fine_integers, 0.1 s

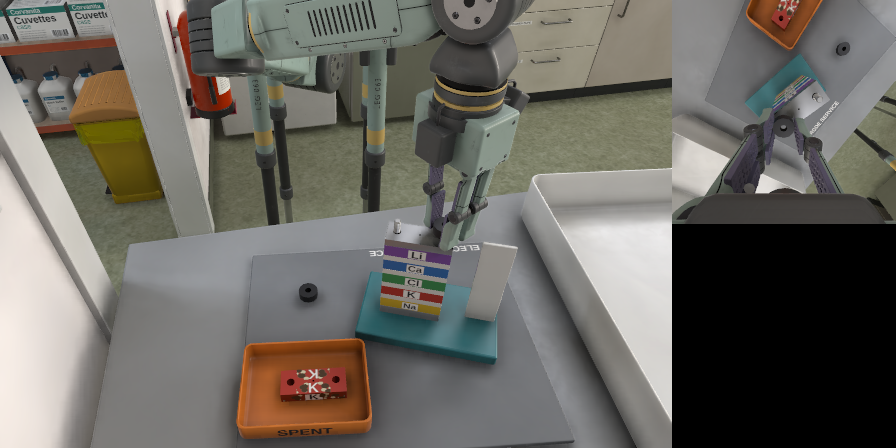R 749 178 190, 0 0 -100, -80 -60 0, 25. Base. Camera 1163 66 559, -74 -2 -67, -1 100 -2
74878,17839,18979,-28099,14012,9,2466,0,0,0

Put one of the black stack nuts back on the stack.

74880,17839,18779,-23571,20740,5,1442,-2,3,1
